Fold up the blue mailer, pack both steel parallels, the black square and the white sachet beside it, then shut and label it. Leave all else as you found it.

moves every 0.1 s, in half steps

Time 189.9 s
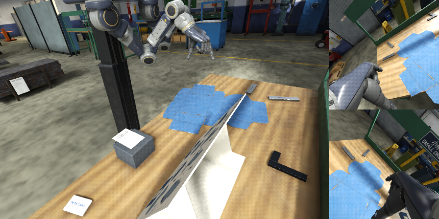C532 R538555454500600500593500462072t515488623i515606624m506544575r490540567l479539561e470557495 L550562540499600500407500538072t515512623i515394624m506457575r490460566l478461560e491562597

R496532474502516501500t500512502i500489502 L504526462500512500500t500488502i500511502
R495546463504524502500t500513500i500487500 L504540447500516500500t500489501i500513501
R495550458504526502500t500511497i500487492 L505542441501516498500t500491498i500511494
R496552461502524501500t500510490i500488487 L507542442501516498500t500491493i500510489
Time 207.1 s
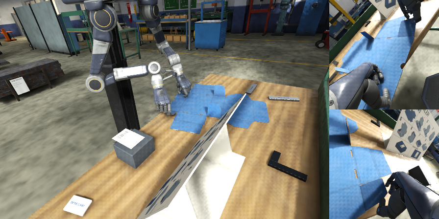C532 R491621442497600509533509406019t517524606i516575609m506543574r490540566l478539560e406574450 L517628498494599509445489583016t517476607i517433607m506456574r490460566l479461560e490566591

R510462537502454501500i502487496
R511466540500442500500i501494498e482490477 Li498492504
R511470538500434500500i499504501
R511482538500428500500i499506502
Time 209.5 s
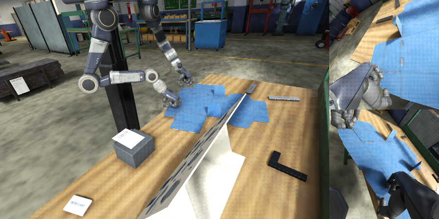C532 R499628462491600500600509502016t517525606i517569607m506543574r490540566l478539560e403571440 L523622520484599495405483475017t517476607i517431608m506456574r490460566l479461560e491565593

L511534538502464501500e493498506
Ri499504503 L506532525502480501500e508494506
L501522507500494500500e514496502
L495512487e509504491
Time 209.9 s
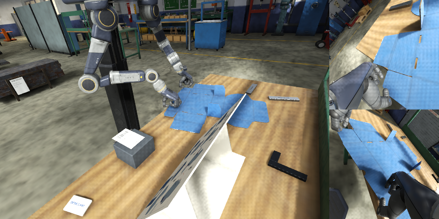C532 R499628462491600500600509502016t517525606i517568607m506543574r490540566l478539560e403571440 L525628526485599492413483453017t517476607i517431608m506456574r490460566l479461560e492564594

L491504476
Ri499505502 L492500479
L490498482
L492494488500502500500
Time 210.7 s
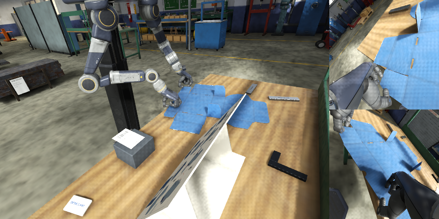C532 R499628462491600500600509502016t517525606i517569607m506543574r490540566l478539560e402571440 L524625523488599494413486452019t517476607i516426609m506456574r490460566l479461560e492566590

L489464482503514493500i501508497
Ri499505503 L485462476500530496500i501509498
L480462471498546499500i501508498
L475466463499560502500i501508498
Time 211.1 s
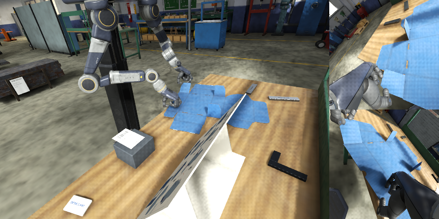C532 R499628462491600500600509502017t517525606i517569608m506543574r490540566l478539560e402571440 L523617520491600497407491465018t517476607i517429607m506456574r490460566l479461560e497564591

L473474457501568503500
L474486455501574503500
L479494460500574500500i500501501
L482504463498572499500i500499501
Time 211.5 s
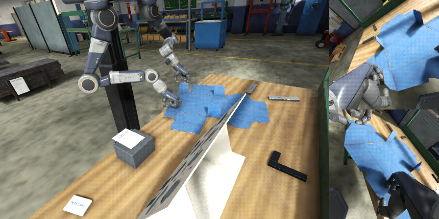C532 R499628462491600500600509502017t517525606i517569608m506543574r490540566l478539560e402571440 L518613511490599503403490522015t517476607i518436606m506456574r490460566l479461560e508557593

L483512464497568501500i499498501
L488526468499558502500i499497501
L492536474500548500500i499497501e521486496
L494540484498534499500i499497501e507496499
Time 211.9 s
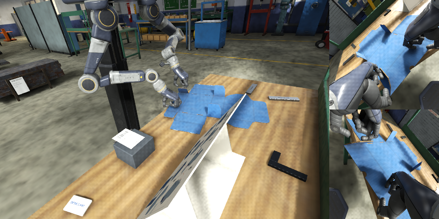C532 R499628462491600500600509502017t517525606i517569608m506543574r490540566l478539560e402571440 L515618504492599507423489563016t517476607i517433607m506456574r490460566l479461560e516551593

L497540492498522499500e505498498
L500540496i500498501
L499536497
L497528501499500502500i500499500
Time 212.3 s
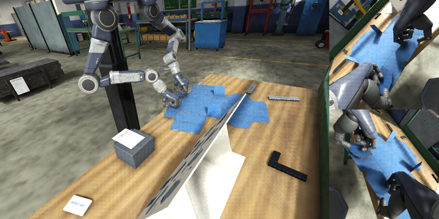C532 R499628462491600500600509502017t517525606i517569608m506543574r490540566l478539560e402571440 L515626502493599507430490570017t517476607i517431607m506456574r490460566l479461560e516552592

L498518504
L498516505i499498502
L498516505i499497504
hold
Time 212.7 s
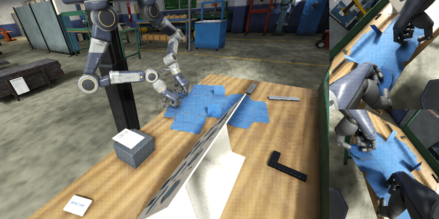C532 R499628462491600500600509502017t517525606i517570608m506543574r490540566l478539560e403571440 L515627502493600505430491571016t517476607i518432605m506456574r490460566l479461560e516552592

Li499496505
R496504498 L497510507505498502500
R492484490501512503500 L501490518505488502500i498495506
R486460478499524502500 L507468529504476502500i499496505
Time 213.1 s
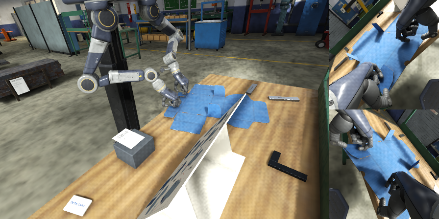C532 R498627461490600501600510498018t517525606i516573610m506543574r490540566l478539560e402571440 L515626503493600506427490568018t517476607i517429609m506456574r490460566l479461560e515552593

R486444474499530502500i500499499 L510448531502470501500
R486440472499532502500i501496498 L509442528502470501500
R497438459500536500500i501496498 L521438522502474501500i500502498
R508440442500542500500 L534438511500480500500
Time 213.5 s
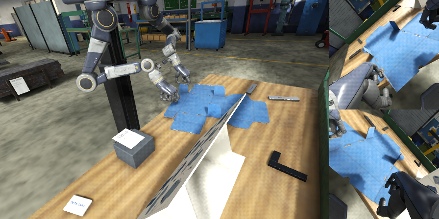C532 R497612452491600504595510470017t517524606i517570608m506543574r490540566l478539560e399570443 L520612510491599505413490549018t517476607i516429609m506456574r490460566l479461560e511550598

R526456428499546502500 L543454487501500498500i500502498
R537476422499546502500 L548472462501520498500i500501499
R546494418500548500500 L550494442497538497500
R548504414500548500500 L548512432494548493500
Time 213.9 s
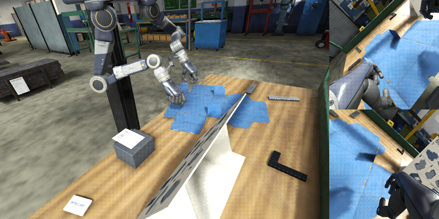C532 R506608435492599507578511438017t517524606i517570608m506543574r490540566l478539560e411576451 L531608500494600505424492565018t517476607i517430608m506456574r490460566l479461560e518548594

R535510413498550499500 L540530435491548491500e550472468
R516518415498552499500 L531544446491542491500
R496530421498552499500 L520564465492528494500
R482540428498548499500 L511572481494516495500
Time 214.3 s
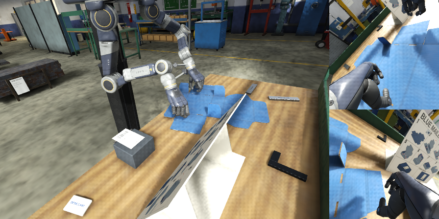C532 R509612419495599509552511415017t517525606i517570608m506543574r490540566l478539560e424579455 L538617490499600501442498582018t517476607i517430608m506456574r490460566l479461560e526544587

R478554442500540500500 L501548492497508497500
R481562459500530500500
R489540480498516499500
R495512496 L499500502
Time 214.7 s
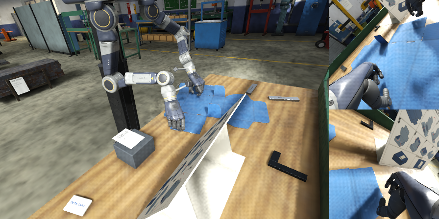C532 R506623409497599510531511405017t517525606i517570608m506543574r490540566l478539560e425579456 L538623489500600500445500584018t517476607i517430608m506456574r490460566l479461560e525547586

hold
hold
hold
R498500499 L498500499
R498476499 L498476499
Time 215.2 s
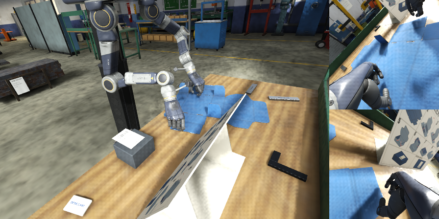C532 R506623409497599510531510406017t517525606i517570608m506543574r490540566l478539560e425579456 L538624489500600500445500584018t517476607i517430608m506456574r490460566l479461560e525547586

R498434499 L497432501
R496414509500496500500 L494412508499494502500e520456518
R492422523500488500500 L486420522501486503500
R486444542499474502500 L473444540503474503500
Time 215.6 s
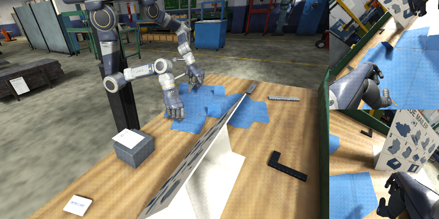C532 R506610410498600510533510406017t517525606i517570608m506543574r490540566l478539560e427579456 L538610490500600500443500582018t517476607i517430608m506456574r490460566l479461560e528540590

R477466562499462502500 L460470559505458504500
R470486581502452501500 L450488572506448507500e438538536
R468498591502446501500e417480469 L445500578506442507500e434536534
R467504593500446500500 L448510567506450507500
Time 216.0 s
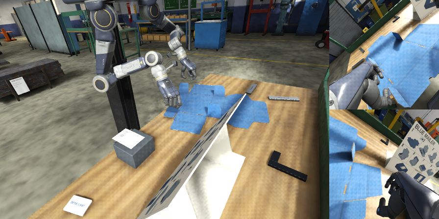C532 R499603428493599507565510424017t517525606i517570608m506543574r490540566l478539560e412576452 L527604506494600502416494554018t517476607i517430608m506456574r490460566l479461560e515547599

R469508589500450500500 L454518543506472507500
R473514574502466501500 L465528510506502505500
R478522549502490501500 L474536475505532502500
R485532524502518501500 L482544452504550502500
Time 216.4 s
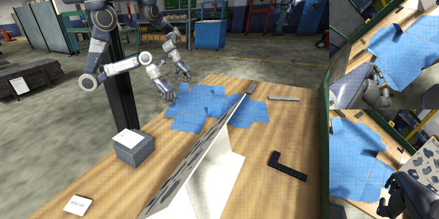C532 R493606444491599505581510442017t517525606i517570608m506543574r490540566l478539560e400571445 L519609509491599505416490553018t517476607i517430608m506456574r490460566l479461560e513549599

R489542500502542501500 L486550443501558503500
R492548483501558498500 L490558449499554502500
R493550477500562500500 L491570461500540500500
R492554474500556500500 L493564477500524500500
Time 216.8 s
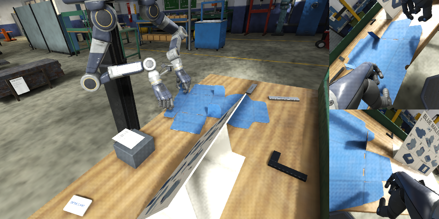C532 R492617441494599509553511416017t517525606i517570608m506543574r490540566l478539560e402572448 L517622499493599510441488580018t517476607i517430608m506456574r490460566l479461560e522548590

R490560469500546500500 L495540491
R490556474500530500500 L498522499498502499500
R494538489 L497516501
R500520504 L497514503
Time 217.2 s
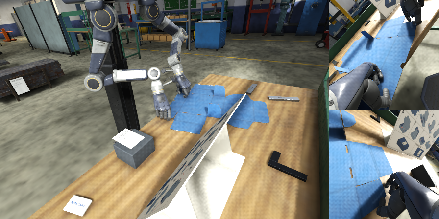C532 R491628437496599510532511406017t517525606i517570608m506543574r490540566l478539560e405573451 L517628497494599509445489583017t517476607i517431606m506456574r490460566l479461560e521550588

R507508519 L497514503
R507502523500500500500
R504502520
R504498515 Li499498504
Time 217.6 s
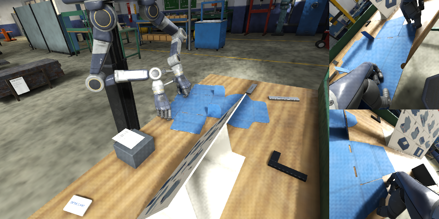C532 R491629439497600509531510405018t517525606i517573608m506543574r490540566l478539560e406574450 L517629497494599508445490583016t517476607i517432605m506456574r490460566l479461560e521550588

R505492513 Li499497504
R506486511i501495499
R506478511i501493498 Li499495505
R507470514503494499500i501492498
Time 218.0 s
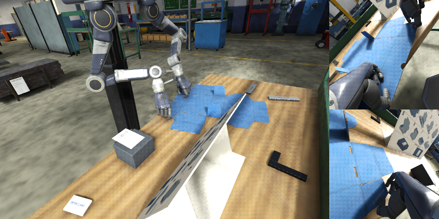C532 R492626440496600509531510405019t517525606i516574609m506543574r490540566l478539560e407574450 L517629497494600508445490583016t517476607i517433606m506456574r490460566l479461560e521550588

R507464519503490499500i501491497
R508462526500480500500i502490497 L494512504i498494505
R509460533500462500500i502490497e490496482
R511464540502444501500i502490497e484492477 Li498493505
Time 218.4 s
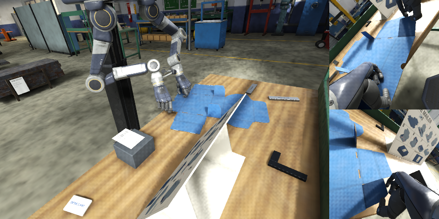C532 R493617443496600508543509410018t517524606i517572607m506543574r490540566l478539560e406574449 L517628497494600508444490583016t517476607i517432607m506456574r490460566l479461560e521550588

R511470549502434501500i501490498
R511482553504428502500i501492499 Li498492505
R514490548502426501500
R514498542500426500500i500500501
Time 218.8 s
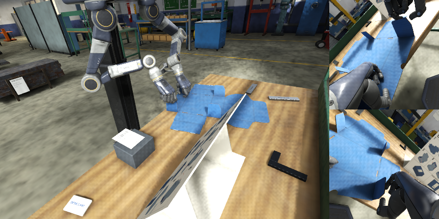C532 R495613453491599506582511444014t517525606i518563606m506543574r490540566l478539560e402572445 L517628497494600508445490583017t517476607i517432607m506456574r490460566l479461560e521550589

R514508537500428500500i500501501
R513520530501436498500i499502501 Li498492505
R511532525501446498500i499503501
R508540517500460500500i499504501e506498483
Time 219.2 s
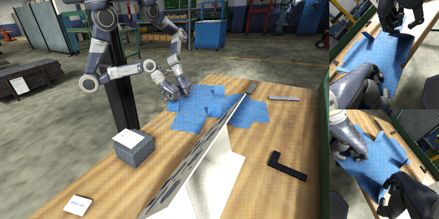C532 R498617460489599501599511489015t517525606i517566607m506543574r490540566l478539560e402571442 L517628497494600508445490583017t517476607i517432608m506456574r490460566l479461560e521550589

R506542511500474500500i499504501 Li498491504
R504540506501484498500
R502538501i500502500
R498532499i500502500
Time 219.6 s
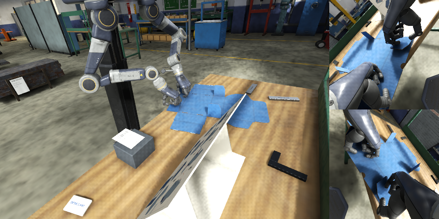C532 R499626462490599499599510503016t517525606i517569608m506543574r490540566l478539560e403571440 L517628497494600508445490583017t517476607i517431607m506456574r490460566l479461560e521550589

R497524497
R495520498 Li498491504
Ri499504504
hold
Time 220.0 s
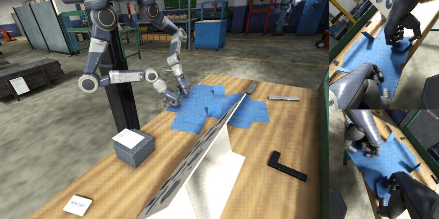C532 R500627462492600500600508503016t517525606i518567604m506543574r490540566l478539560e403571440 L517628497494600508445490583017t517476607i517431607m506456574r490460566l479461560e521550589

R493516497499500506500i498505506
hold
Ri498506506
R491506491499506506500i498507506 L497490501
